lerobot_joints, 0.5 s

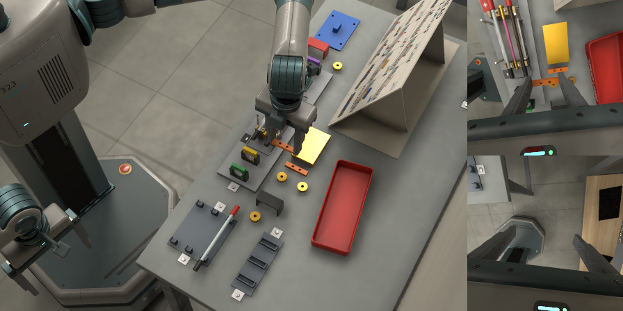R joints 97 50 -81 133 -77 98 -96, 437 -221 1024, 0 0 -100, 0 -100 0, 128. L joints 91 57 -85 110 92 -96 -25, 561 335 970, 0 1 -100, 98 21 0, 58. Torso joints 678. Base. Camera 1054 -260 2198, -39 34 -86, 72 69 -5
{"right_j1.pos": 96.8, "right_j2.pos": 50.3, "right_j3.pos": -80.8, "right_j4.pos": 133.1, "right_j5.pos": -77.0, "right_j6.pos": 97.6, "right_j7.pos": -96.0, "right_grip.pos": 100, "left_j1.pos": 90.7, "left_j2.pos": 57.1, "left_j3.pos": -84.8, "left_j4.pos": 110.0, "left_j5.pos": 92.2, "left_j6.pos": -95.5, "left_j7.pos": -24.9, "left_grip.pos": 45, "t1.pos": 677.9, "forward.pos": 0.0, "left.pos": 0.0, "turn_left.pos": 0.0}

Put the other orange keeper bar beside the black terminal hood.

{"right_j1.pos": 97.2, "right_j2.pos": 50.3, "right_j3.pos": -80.5, "right_j4.pos": 133.0, "right_j5.pos": -76.4, "right_j6.pos": 97.8, "right_j7.pos": -95.9, "right_grip.pos": 100, "left_j1.pos": 86.6, "left_j2.pos": 46.0, "left_j3.pos": -89.1, "left_j4.pos": 101.9, "left_j5.pos": 87.0, "left_j6.pos": -88.9, "left_j7.pos": -22.1, "left_grip.pos": 41, "t1.pos": 673.7, "forward.pos": -0.1, "left.pos": 0.1, "turn_left.pos": 0.0}
